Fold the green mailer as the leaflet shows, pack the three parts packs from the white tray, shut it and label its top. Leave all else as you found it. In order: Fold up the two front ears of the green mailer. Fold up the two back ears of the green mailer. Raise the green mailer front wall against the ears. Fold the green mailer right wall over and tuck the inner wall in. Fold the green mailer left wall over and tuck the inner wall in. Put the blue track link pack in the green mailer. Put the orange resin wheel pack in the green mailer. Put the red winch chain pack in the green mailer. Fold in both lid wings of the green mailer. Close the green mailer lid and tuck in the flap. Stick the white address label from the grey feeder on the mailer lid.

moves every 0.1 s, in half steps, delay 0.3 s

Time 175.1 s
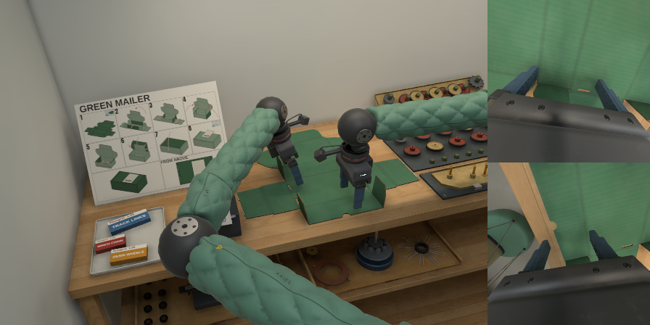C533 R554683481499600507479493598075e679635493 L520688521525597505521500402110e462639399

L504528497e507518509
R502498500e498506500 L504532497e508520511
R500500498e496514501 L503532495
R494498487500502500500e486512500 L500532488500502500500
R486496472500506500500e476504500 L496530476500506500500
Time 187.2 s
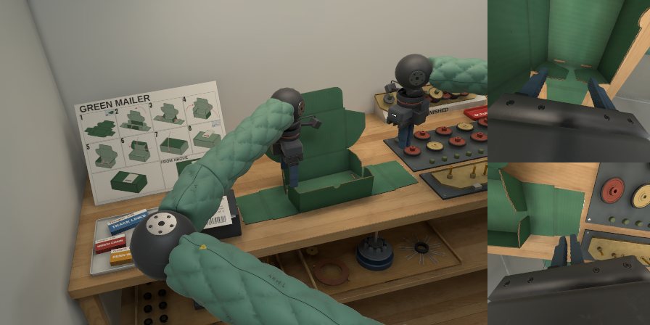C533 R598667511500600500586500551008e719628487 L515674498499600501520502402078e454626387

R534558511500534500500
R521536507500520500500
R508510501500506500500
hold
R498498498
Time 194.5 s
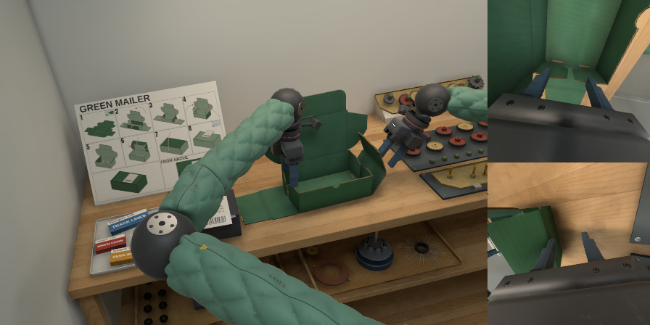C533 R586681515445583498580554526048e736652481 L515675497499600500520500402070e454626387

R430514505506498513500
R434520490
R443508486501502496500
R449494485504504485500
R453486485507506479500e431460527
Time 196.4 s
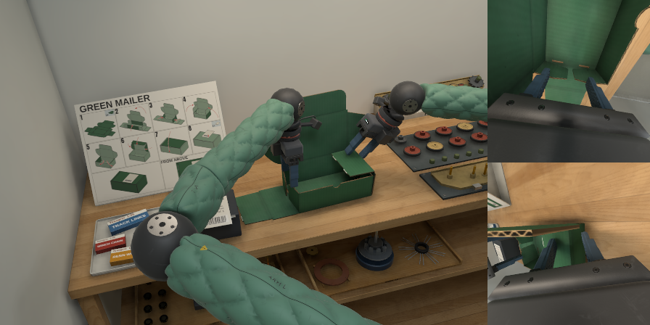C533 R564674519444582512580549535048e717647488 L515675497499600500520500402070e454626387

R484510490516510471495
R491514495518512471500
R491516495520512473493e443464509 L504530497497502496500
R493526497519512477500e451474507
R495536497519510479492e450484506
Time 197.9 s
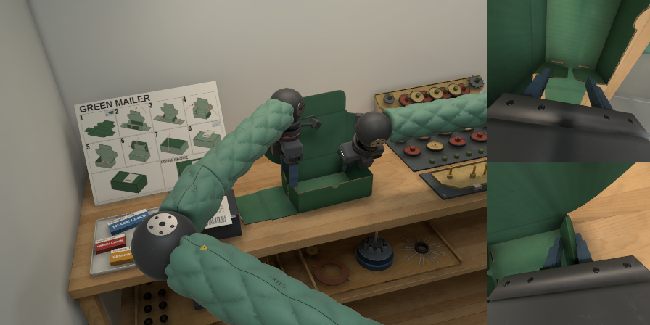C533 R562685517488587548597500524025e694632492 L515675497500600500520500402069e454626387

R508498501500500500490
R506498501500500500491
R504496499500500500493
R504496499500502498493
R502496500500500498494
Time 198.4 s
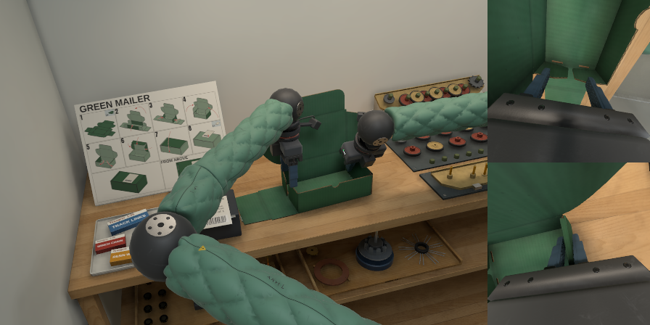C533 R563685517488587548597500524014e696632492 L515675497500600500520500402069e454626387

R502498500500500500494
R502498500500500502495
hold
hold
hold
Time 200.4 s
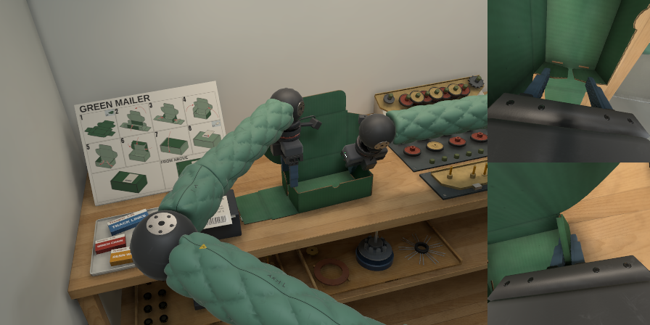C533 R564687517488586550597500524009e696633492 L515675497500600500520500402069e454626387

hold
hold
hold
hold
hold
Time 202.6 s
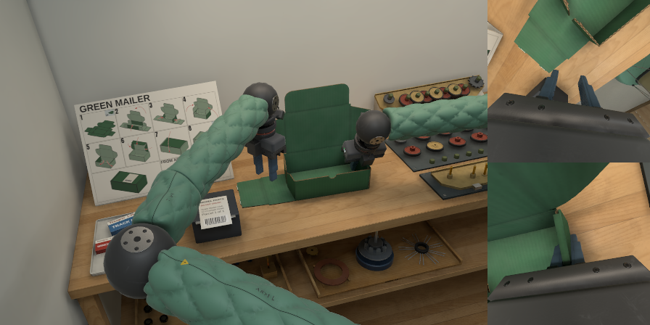C533 R567690525494588547599500513009e697635492 L498667490501600500573500432032e448622374

L470520519500464502493
L470518519500464502500e509506519
L470518519500464500494
L468518517500464500500
L468520517500464500495
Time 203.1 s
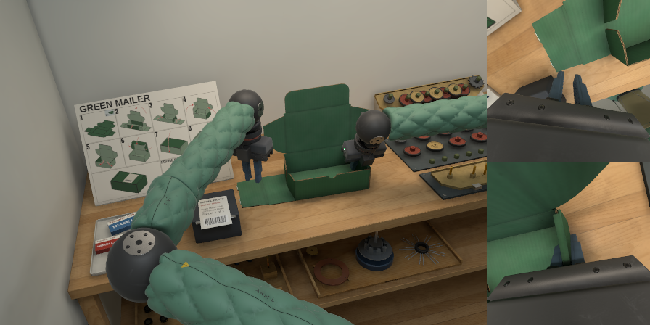C533 R567690525494588547599500513009e697635492 L490672495500600500590500457019e448624375

L468520519500462500500
L470520519500462502493
L470520519500464502500
L472518516500466500500e512510523
Re490506501 L483510509500478500500
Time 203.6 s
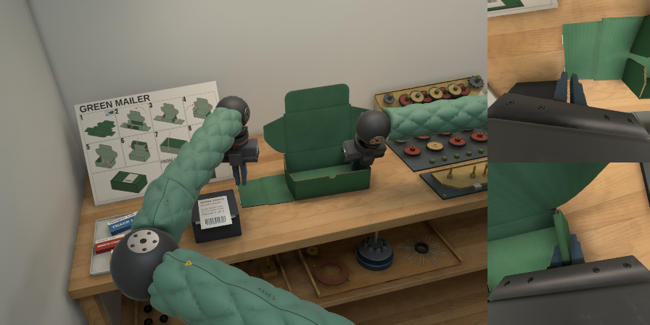C533 R567690525494588547599500513009e697635492 L481678500501600500600499490007e449626377

hold
hold
hold
hold
hold
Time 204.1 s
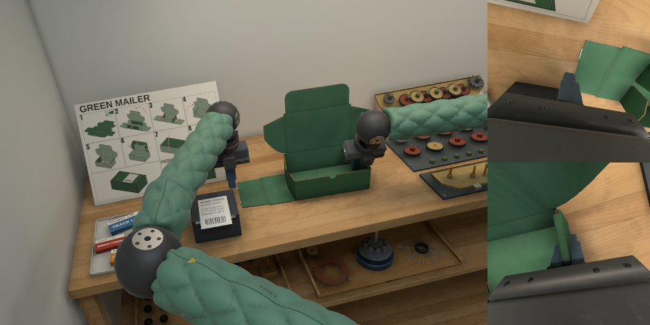C533 R567690525494588547599500513009e697634492 L475682503500600500599500514000e449627379

L504496499
hold
hold
L502496500
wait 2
L503522506
L503548510500502500500
L505550507
L504530501
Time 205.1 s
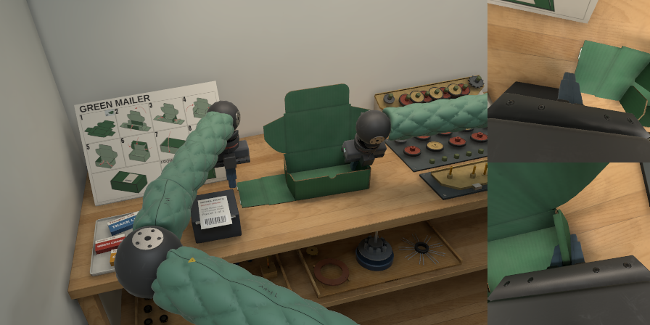C533 R567690525494588547599500513009e697634492 L475682503500600500599500514000e449627379

L506514499
L508504499
L512500500
L514500500
L512498500
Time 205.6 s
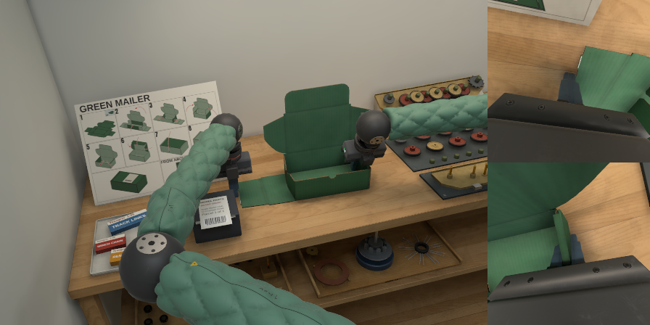C533 R567690525494588547599500513009e697634492 L476692505500600500599500513000e450632381

L512494500
R500510500 L512484500
L514468500e511490517
L522454501e513484518
L533448503e513488516
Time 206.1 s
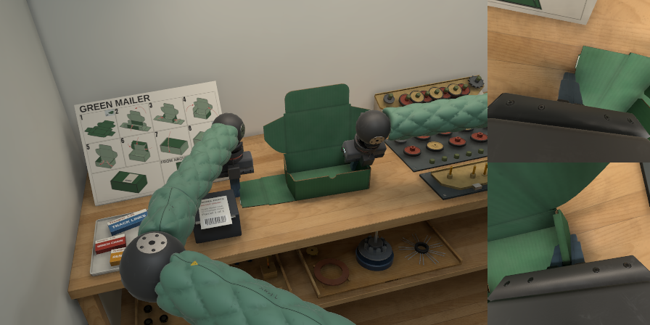C533 R567690525494588547599500513009e697634492 L477692505500600500599500513000e450632381

L543452504501502494500e513494520
L554458506502502486500e513498522
L560470507503500481500
L566484506503500479500
L564506507502502486500
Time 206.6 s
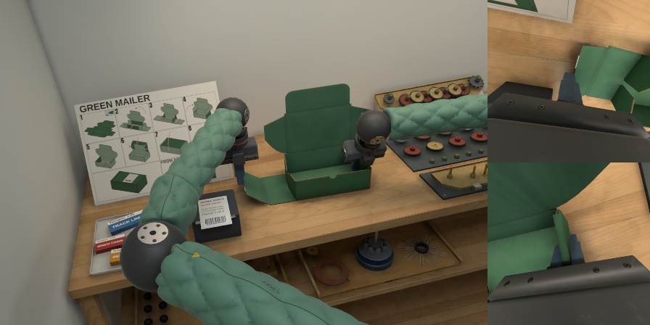C533 R568690525494588547599500513009e697634492 L482680506502600500599498513000e451627382

L555524506499502492500
L533548503498500502500
L506560499498500512500e512514523
L487548496499502518500
L481542495499502518500
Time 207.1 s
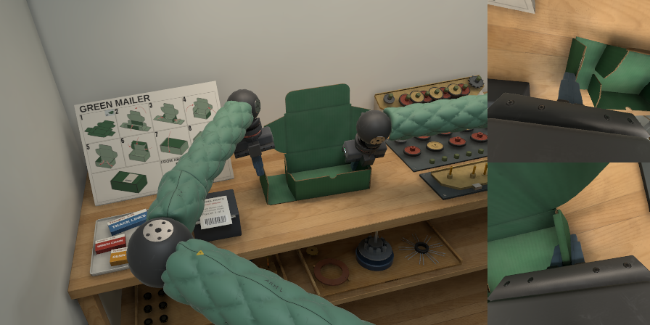C533 R568690525494588547599500513009e697634492 L496678507513599502598487513000e453628385

L487536496498500510500
L498524498
L506510499
L510502500
L514498500
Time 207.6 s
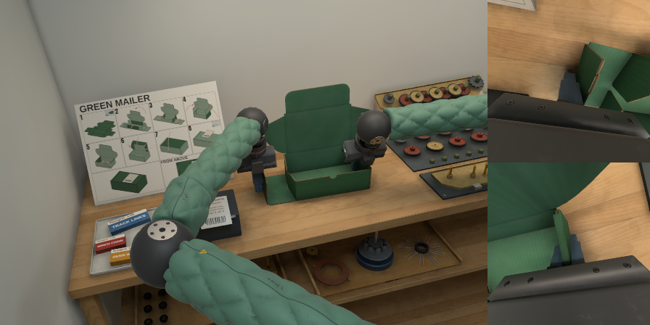C533 R568690525494588547599500513009e697634492 L493691507501600500599499512000e453630386

L516498502
L514496500
L512494500
L512488500501502492500
L512480500504502483500
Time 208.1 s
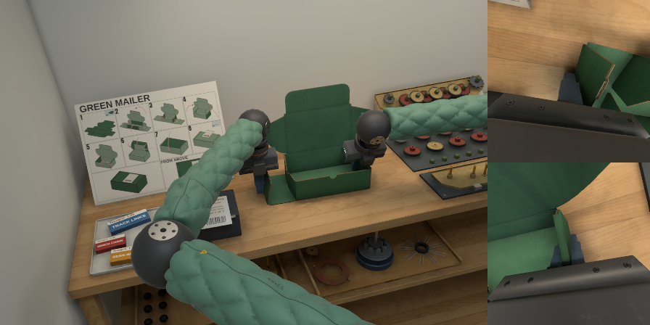C533 R567690525494588547599500513009e697634492 L494692507500600500599500513000e454631387

L516468500504500475500e495516495
L520460501503500469500e495518495
L531454503505502465500e498520500
L541452504505502465500e501524504
L555456506505502465500e506522513
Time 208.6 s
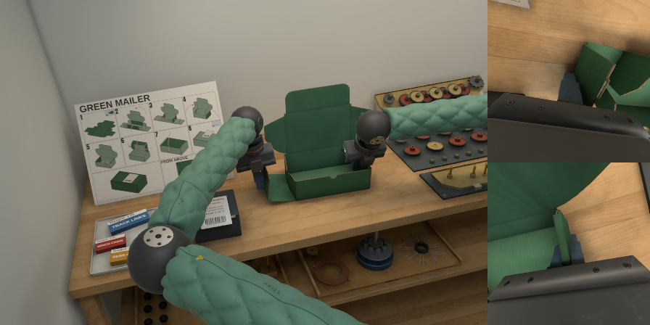C533 R568690525494588547599500513009e697634492 L495687507512599502598487513000e452632385

L568464508503502465500
L568474508503500469500
L555486506504500475510
L502502500508500485500
L444516492513500492540
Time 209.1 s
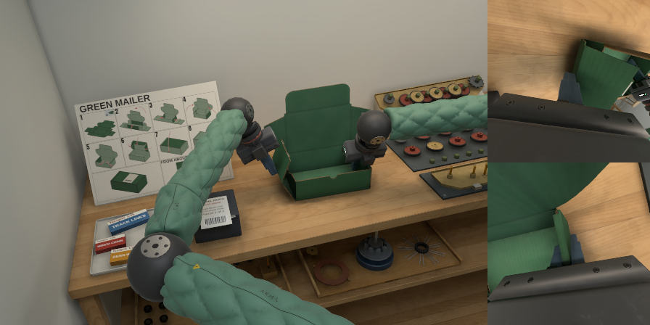C533 R568690525494588547599500513009e697634492 L507677509542591505590458511000e451635384

L408526496519500493500e476536461
L406524506523500492518e481534468
L437486524525502492500e492520489
L475454534525502490500
L520454541523502488500
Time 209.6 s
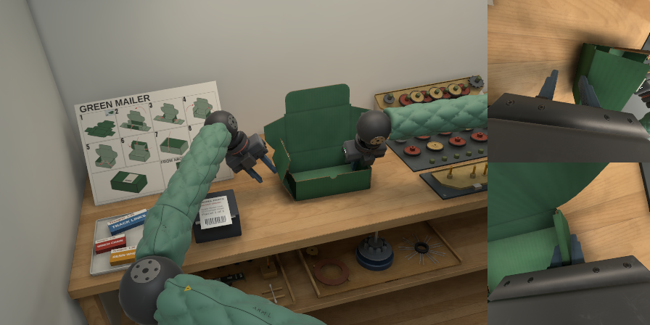C533 R567690525494588547599500514009e697634492 L498680509552584515584447505048e447643377

L552488539516504487500
L565512531510504488500
L565520516e516520528
L560508507501498504500
L555492504498496514500
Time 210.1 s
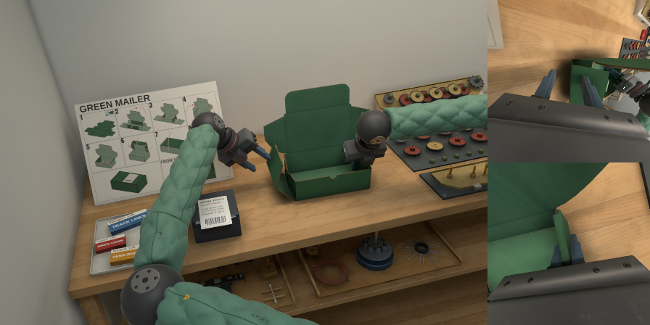C533 R567690525494588547599500513009e697634492 L499675518561574528578438492048e447647377

L551484502499494522500
L547484503500492524500
L529490502500494516500
hold
L502500498500500502500
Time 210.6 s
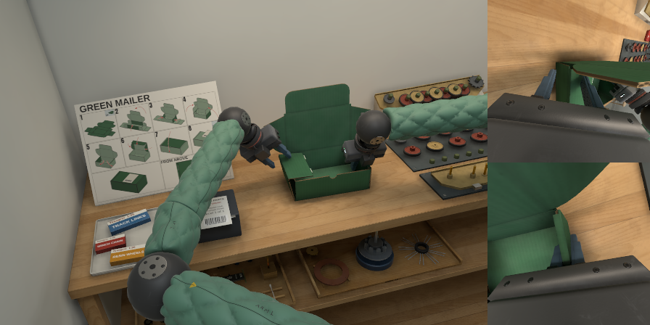C533 R567690525494588547599500513009e697634492 L513675520553579531584446494048e450645382

hold
hold
L521498491499498508500
L538498486500496516497
L535502491504492526500
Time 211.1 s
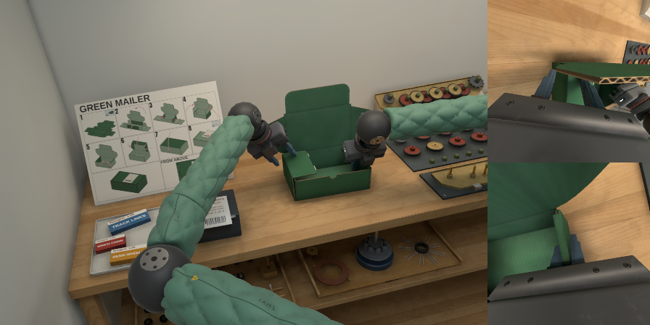C533 R567690525494588547599500513009e697634492 L515674521548582532587450496048e450642383

L520508497505490532495
L512512500507488533500
L512514500509488533493
L508524501508490529500e515478520
L508534501508490525492
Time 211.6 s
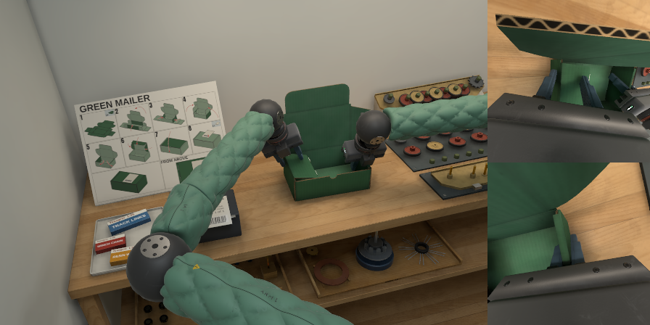C533 R567690525494588547599500514009e697634492 L519675519528589537595470501045e451635384

L504546501510488525500
L506552499512490523494
L504538499508494513500
L504522499502500502468
L498510498
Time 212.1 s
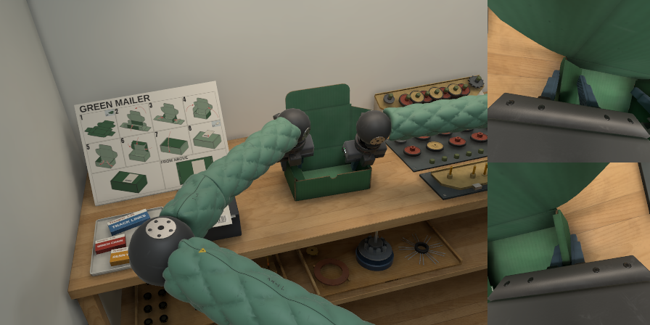C533 R568690525494588547599500513009e697634492 L518682519497588548599497512033e454628386

L500504498
L500500498
L498498498
L500496500
hold
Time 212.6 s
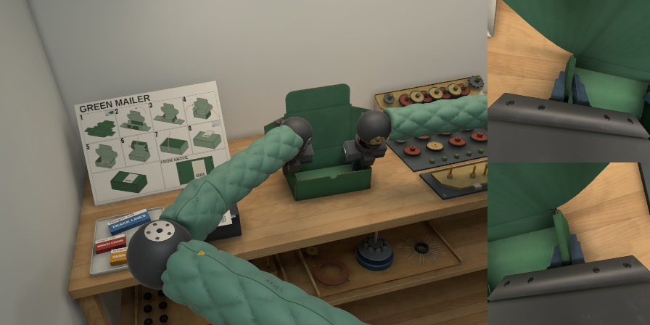C533 R568690525494588547599500513009e697634492 L516685519493586550599500513014e453629385

hold
hold
hold
hold
L502508498
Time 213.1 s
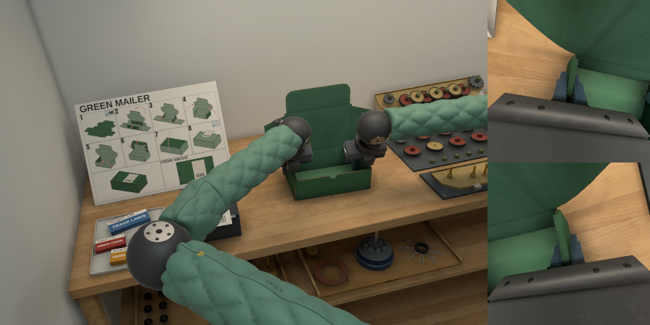C533 R568690525494588547599500513009e697634492 L516684519494586550599500513009e453629384

L502520498e506510511
L502530498
L502540498
L502548498
L502548500
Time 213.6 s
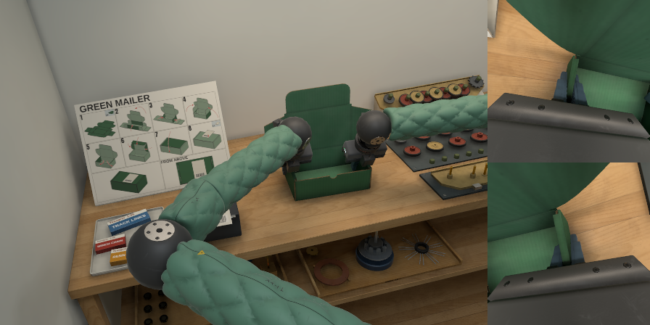C533 R568690525494588547599500513009e697634492 L515685519493586550599500513009e453628384

L502548500
L502548500
L502546500
hold
hold
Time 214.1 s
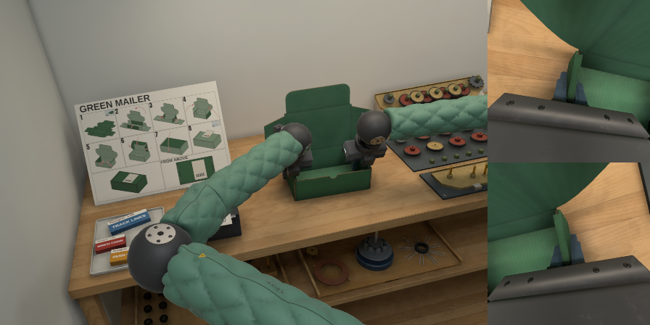C533 R568690525494588547599500513009e696635492 L515689519493586550599500513009e452630385

hold
hold
hold
R496506503506500501515 L503518504504502499515
R498498502506500501519 L503500504504502499519
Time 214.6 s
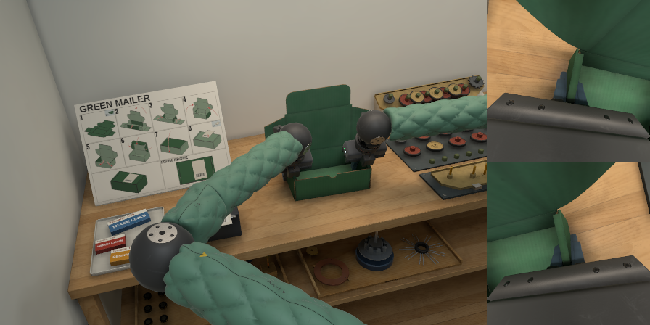C533 R568690525494588547599500513009e696635492 L515690518493587548599500513009e453631385

R498484500 L502486502e500500500
R501468492504500501515 L503468493502500500516e499486496
R506434471494500499500 L504434471494500499500e501472496
R511406454484500498506 L505404451484500498505e500460490
R515400449480498499500 L496400444479504497500e500460488
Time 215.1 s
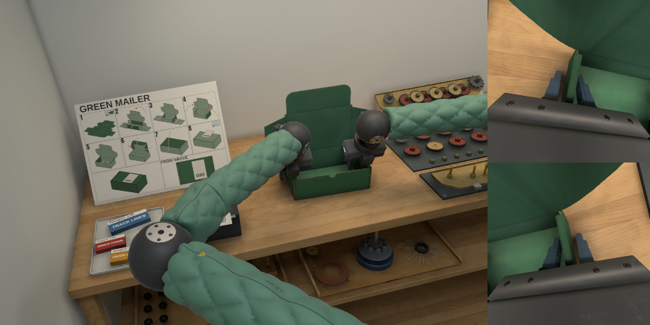C533 R567689526494587548599500513034e697634492 L515689519494587548599500513035e453630385

R516416459482494499500 L480418450480508499500e498470486
R522442483490482500500 L448450463482518501500e491490481
R527466502498472502503 L419480472484526504504e481508468
R530482512503466504500 L399496475488532504500e476522463
R532486511505464503500 L397496475491534505500e479520467
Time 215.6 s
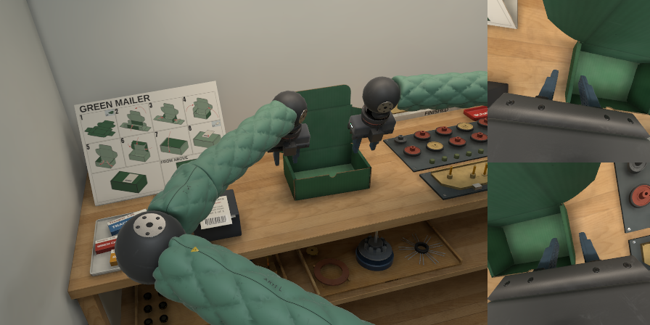C533 R570667515494593536599500517040e699625490 L513667507496593536600501508040e451619379

R534486513505462505500 L393498476491536505500e481520468
R535484515505462505500 L393498476491536505504e487516478
R533486515505464505500 L395500475491534505500
R533486515507464505503 L395500475491534507500
R535486515507462505500 L391500476491536507500
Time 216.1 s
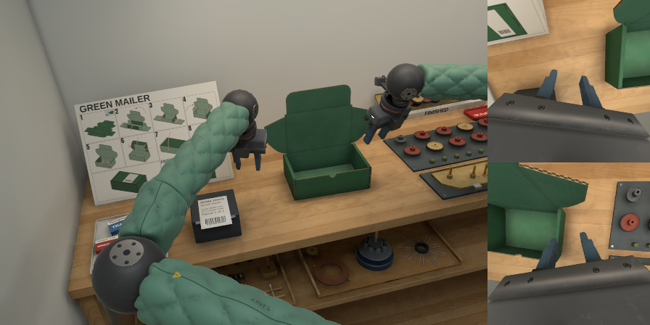C533 R578662519479592534588503548043e713626488 L485666501502597526597504477048e445622367

R534484513505462505500 L395498475493536505504e495512495
R534486513505462505500 L393498474491534505500e498508498
R534484511505462505503 L391498474491534507500e501508508
R534486511505464505500 L395500477491536507500e504508514
R533486515505464505500 L393498478491536505503e507506517
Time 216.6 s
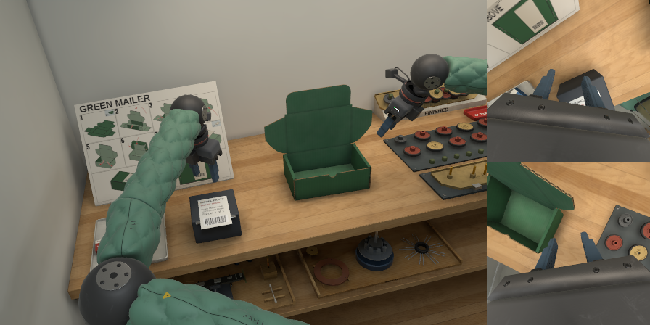C533 R586659523464589528566503575046e728630484 L456667494505598517584505447052e441625360

R529486518507464507500 L391496476491536505500e508504523
R523490521505464509500 L391498474493534507500e508504525
R512492525504466514500 L393496476493534507500e511502531
R501498532505468517500 L397498477491534507503e514504540
R492500540505470521500 L410508481493530507500e514506538
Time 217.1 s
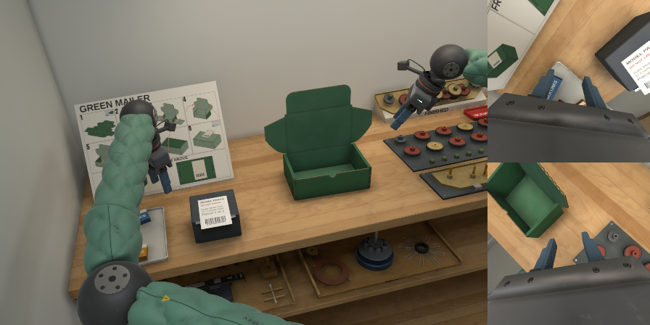C533 R594656527451585519537501593049e738635480 L426667488504600507562503422055e441626358

R486504543504472524497 L433520484495522505500
R482504543502472526500 L464532489496512503500
R481502545502472526495 L487540496498506502500
R481504545502472526500e456550519 L500528498
R482502539502474524500e456546517
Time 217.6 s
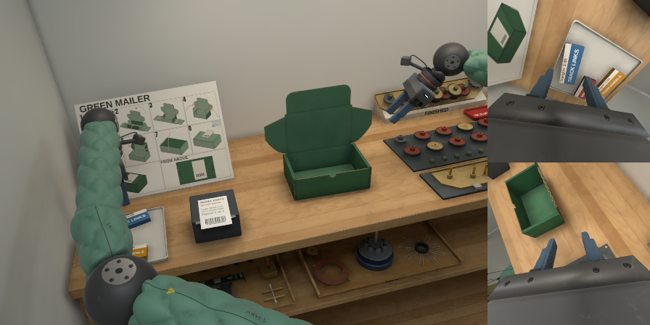C533 R592656539431572502506502600045e739647480 L402672483501600500540499408058e442627362

R492500526502484516500
hold
hold
hold
hold
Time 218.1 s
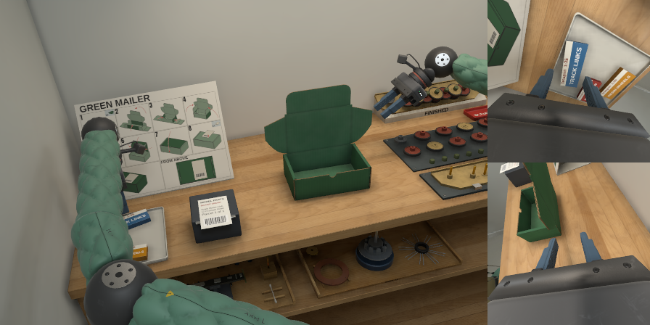C533 R588657547421560490488500599044e733655483 L402676483501600500539500408058e441629362

hold
hold
R504500497
hold
hold
hold
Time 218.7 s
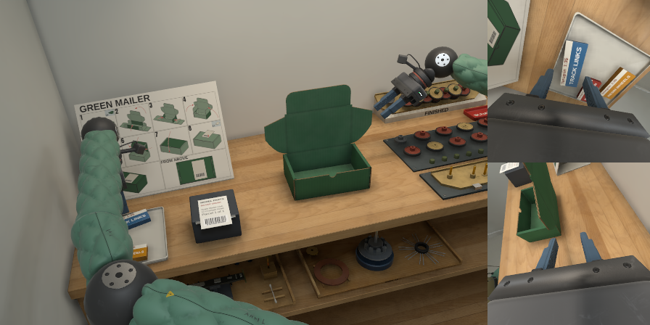C533 R588657547421561490488500599044e733655483 L402676483501600500539500408058e441629362

L507528493500494500497
L510556488500490500500
L508558489500492500500
L507536493500496500500
L506524497e507514517
L504520497e507510521
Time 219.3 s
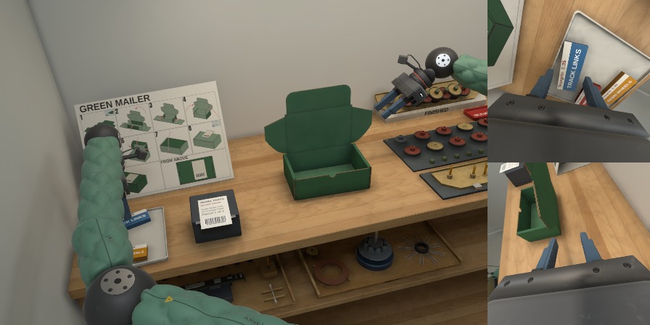C533 R588657547421561490488500599044e733655482 L402682482500600500542500409058e440632360

hold
hold
L502504498500498500486
hold
L502504498498500500500
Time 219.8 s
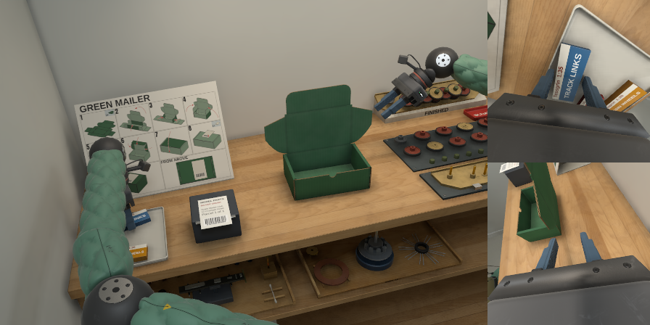C533 R588657547421561490488500599044e733655482 L403689481500600500544500410055e440634359

hold
L504498497
L501484496
L501460496
L504430497
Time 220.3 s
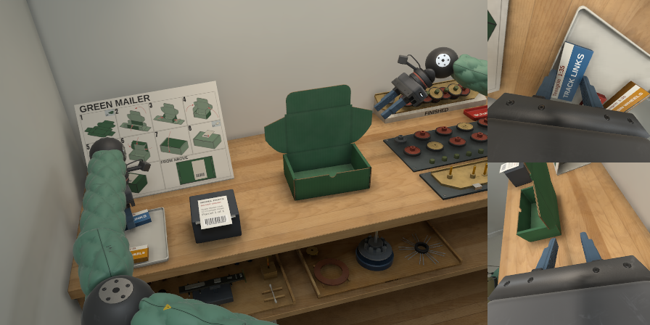C533 R588657547421561490488500599044e733655483 L403689481500600501544501410046e440634359

L506430497
R504496499 L504460499
L502490500
hold
hold
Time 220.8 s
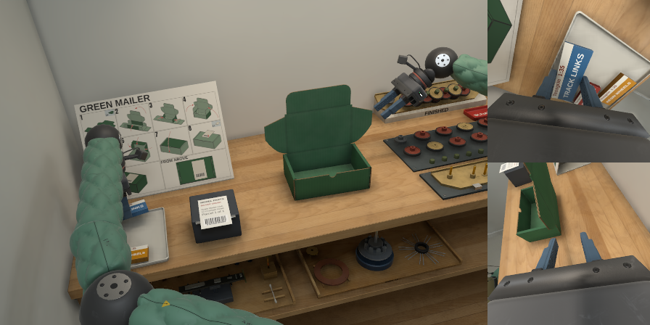C533 R588657547421561490488500599044e733655482 L403679481500600500544500410045e440631359

L508454499500498500500e512482525
L520418501500496500500e514470528
L552426508500488500500e514476524
L583466514500480500500e509490521
L600488519500474500500e509494519
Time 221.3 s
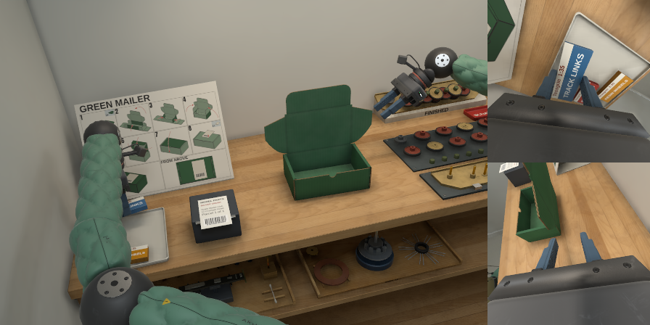C533 R588658547421561490488500599044e733655482 L403675481500600500545500411045e441629359

L609496522500472500500
L610496522500470500500
L612496519500470498500
L610496520500472498500e516496536
L610498522500472498500e518492542
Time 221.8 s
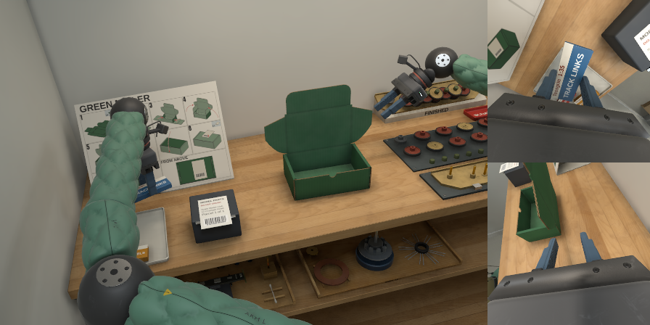C533 R588657547421561490488500599044e733655483 L424666485500600500561500421045e441624360

L610496522500472500500e519496546
L610496520500472500500e521496547
L610496520500472500500e524496549
L612496521500470498500e526496555
L610496522500470498500e529494556
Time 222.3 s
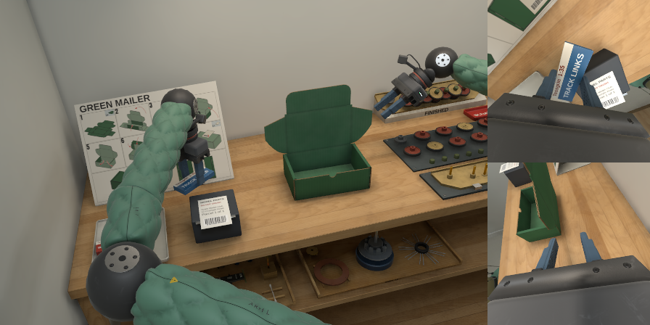C533 R588657547421561490488500599044e733655483 L454666492500600500580500440045e444622365

L608496520500472500500
L612496519500472500500
L610498520502470500500e536496563
L610498520502470500500e537492559
L610496520500470498500e542492564
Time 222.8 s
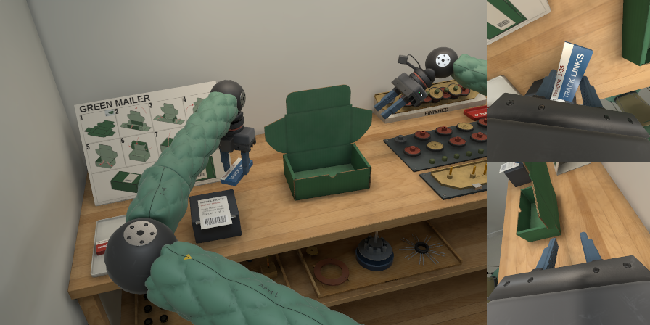C533 R588657547421561490488500599044e733655483 L483666498500600500593500463045e449619375

L608496520500472498500e547496570
L608498520500472500500e549496567
L606498520500472500500e550496563
L608498520502474500500e555496567
L605500523502480500500e559500570
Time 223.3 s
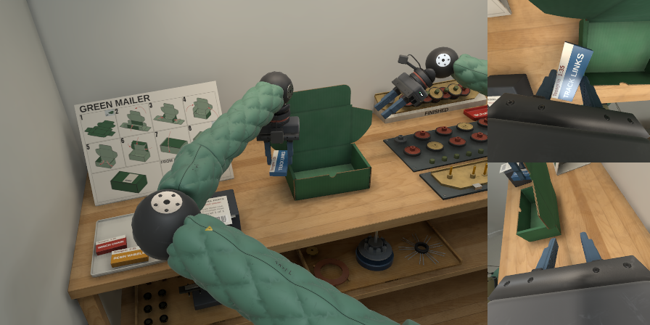C533 R588657547421560490488500599044e733655482 L512666504500600500600500490045e458615389

L603502525500484498500e561502568
L593508524e561508566
L584518524e558512560
L553540514502500500500e537528545
L527564506e519544532
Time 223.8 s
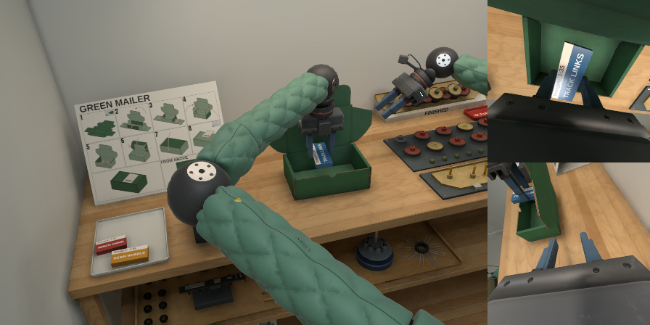C533 R589657547421560490488500599044e733655482 L541667510500600500599500512045e472612404

L504580499e505554521
L500582498e505548517
L500560498e506536515
L502536498500500500510e508530515
L499514496
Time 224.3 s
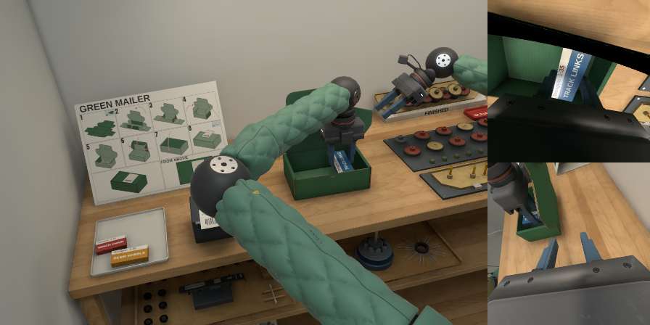C533 R588657547421560490488500599044e733655483 L554680514500600500599500513045e478618412

L497502496
hold
hold
hold
hold
